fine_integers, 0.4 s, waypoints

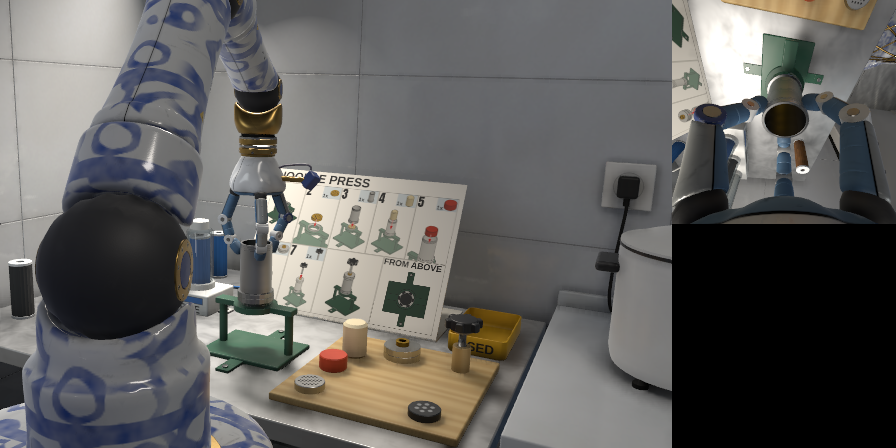R 574 175 958, 0 -1 -100, -92 39 0, 45, tips 0 -29 145, 28 15 146, -27 16 146. Base. Camera -317 -340 1202, 90 38 -19, 40 -92 4
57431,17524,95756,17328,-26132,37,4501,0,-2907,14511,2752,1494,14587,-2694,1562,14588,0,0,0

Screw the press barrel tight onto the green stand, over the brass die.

57489,17556,95612,3482,-31216,119,3020,0,-1930,14164,641,886,13786,-711,852,13890,5,4,0
